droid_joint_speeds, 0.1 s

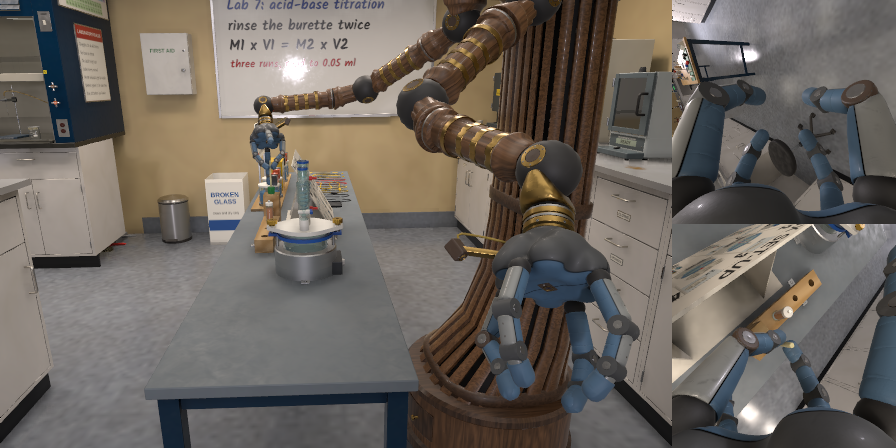R joints 51 60 -73 55 98 -89 -6, 757 -353 233, -7 66 -74, 100 10 0, 1, tips 0 -10 179, 139 0 164, 0 11 178, -139 0 164. L joints 25 58 89 76 -21 -48 -2, 440 1033 219, 30 68 -67, 54 -70 -46, 70, tips 0 45 179, 45 0 179, 0 -45 179, -45 0 179. Torso joints 482. Base. Camera 707 1437 522, -11 -95 -28, -99 11 -1

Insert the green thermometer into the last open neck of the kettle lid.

[0.04, 0.03, 0.04, 0.16, 0.00, -0.05, 0.14, 1.00, 0.000, 0.000, 0.000, -0.018, 0.000, 0.014, 0.000, 0.000, 0.000, 0.020, 0.000, 0.015, 0.00, 0.00, 0.00, 0.00, 0.00, 0.00, 0.00, 0.64, 0.000, 0.000, 0.000, 0.000, 0.000, 0.000, 0.000, 0.000, 0.000, 0.000, 0.000, 0.000, 0.000, 0.000, 0.000, 0.00]
